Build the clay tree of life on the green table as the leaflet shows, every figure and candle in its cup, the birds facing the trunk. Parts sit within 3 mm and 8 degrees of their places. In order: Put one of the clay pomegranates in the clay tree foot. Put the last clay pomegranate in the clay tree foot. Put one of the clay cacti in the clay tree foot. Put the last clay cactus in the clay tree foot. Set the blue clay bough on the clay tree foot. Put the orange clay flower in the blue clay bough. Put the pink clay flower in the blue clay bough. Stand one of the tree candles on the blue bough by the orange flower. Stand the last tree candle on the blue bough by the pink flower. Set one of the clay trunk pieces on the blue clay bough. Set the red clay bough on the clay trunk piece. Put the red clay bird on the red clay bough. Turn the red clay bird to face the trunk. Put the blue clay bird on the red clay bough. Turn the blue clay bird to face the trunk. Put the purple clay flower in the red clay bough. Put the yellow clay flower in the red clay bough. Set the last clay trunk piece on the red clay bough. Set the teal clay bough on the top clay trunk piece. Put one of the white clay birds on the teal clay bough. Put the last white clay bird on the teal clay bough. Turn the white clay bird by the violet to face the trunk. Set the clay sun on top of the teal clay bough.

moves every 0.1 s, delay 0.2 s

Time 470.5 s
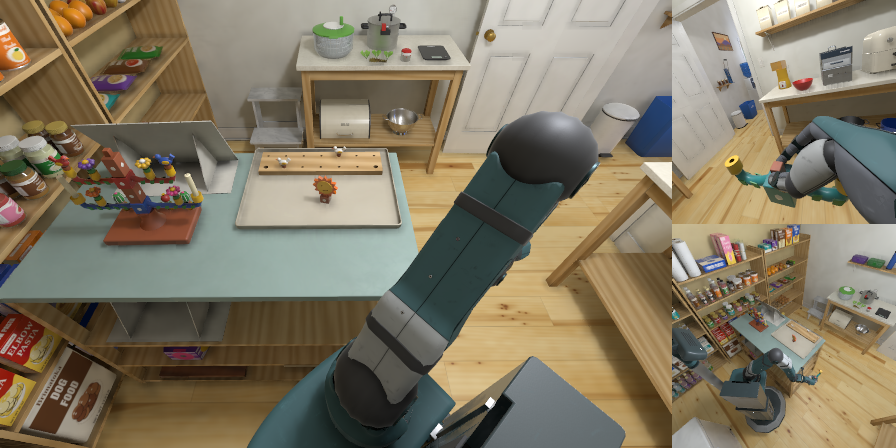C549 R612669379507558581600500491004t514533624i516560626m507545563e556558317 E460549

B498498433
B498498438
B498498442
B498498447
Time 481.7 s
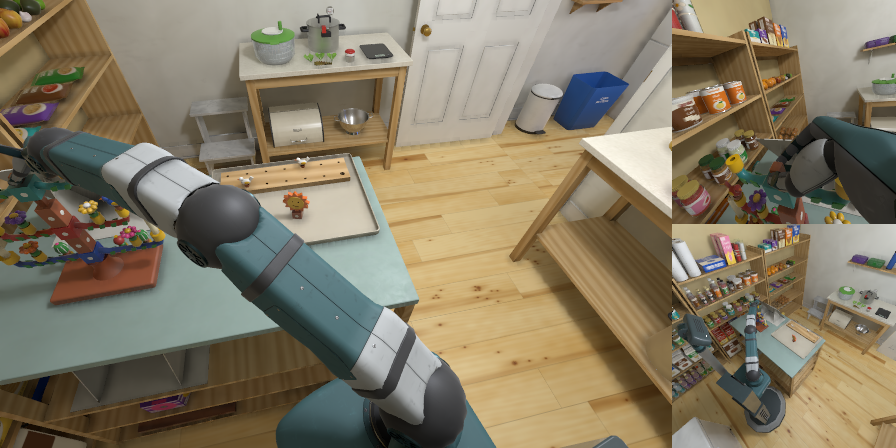C549 R343609370422560482476497597005t515532625i516559625m507545563e470576309 E477549

R499505501t502507498
R498505502
R498504502
R500503501
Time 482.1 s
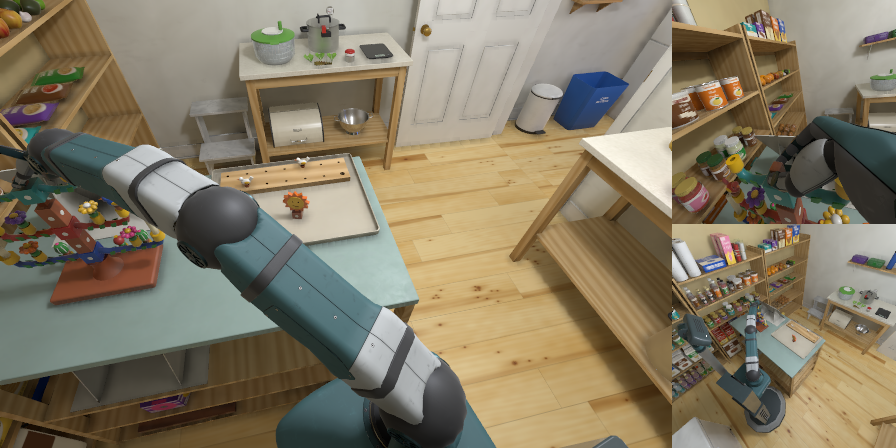C549 R343611371423560481476500597005t515532625i516559625m507545563e470577309 E477549

R501503499
R501502499
hold
hold
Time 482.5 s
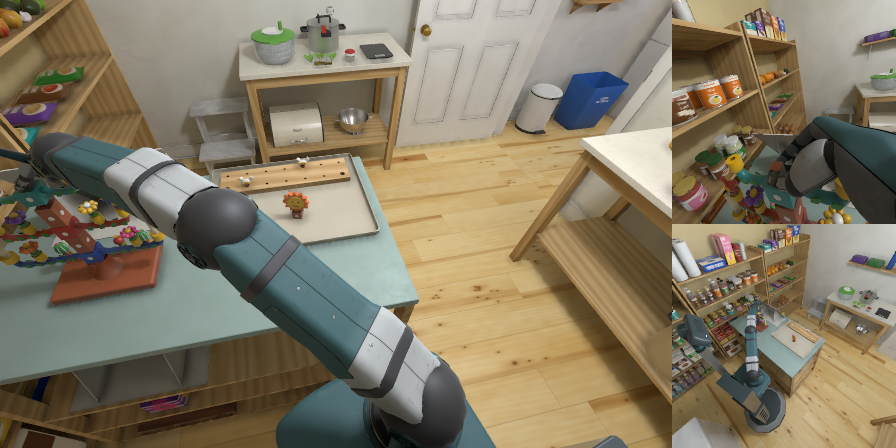C549 R343613371423561481476500597004t515533624i516559625m507545563e469578309 E477549

hold
R501503500
R501506500
R501507500
R501505500
